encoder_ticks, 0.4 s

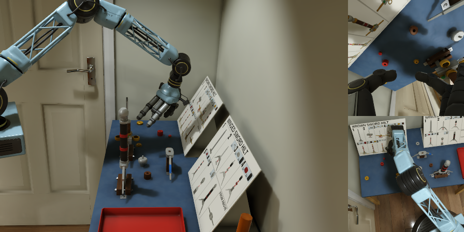R joints -19 50 -31 83 38 71 131, 778 63 146, -20 24 -95, -90 -44 8, 42, tips 0 -34 158, 30 125 157, 0 32 160, -30 124 157. Torso joints 447. Camera 113 -1361 791, 42 82 -37, 90 -44 4
1830,2614,1692,2994,2485,2859,3535,42,0,-34,158,30,125,157,0,32,160,-30,124,157,447

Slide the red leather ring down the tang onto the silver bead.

1777,2709,1705,2913,2519,2810,3602,42,0,-34,158,30,125,157,0,32,160,-30,124,157,447
